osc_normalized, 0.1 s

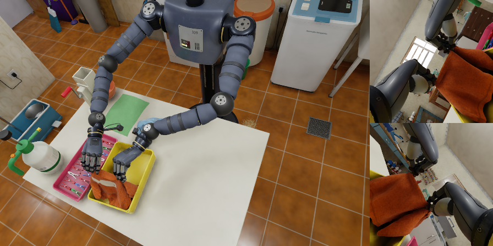R 808 -130 1054, 76 13 -64, 42 65 63, 0, tips 16 42 125, 22 54 127, 3 47 125, -13 47 122, -27 49 109. L 787 -11 1055, 76 13 -64, -62 47 -63, 0, tips 16 -47 123, 23 -53 127, 6 -44 124, -12 -47 122, -28 -49 109. Base. Camera 871 439 1879, -43 -33 -84, -45 88 -12

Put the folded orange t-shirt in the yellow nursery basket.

[-0.031, -0.003, -0.014, 0.005, 0.015, 0.000, 1.00, 0.000, 0.000, 0.000, 0.000, 0.000, 0.000, 0.000, 0.000, 0.000, 0.000, 0.000, 0.000, 0.000, 0.000, 0.000, -0.032, -0.002, -0.018, 0.010, 0.011, -0.001, 1.00, 0.000, 0.000, 0.000, 0.000, 0.000, 0.000, 0.000, 0.000, 0.000, 0.000, 0.000, 0.000, 0.000, 0.000, 0.000, 0.000, 0.000, 0.000]
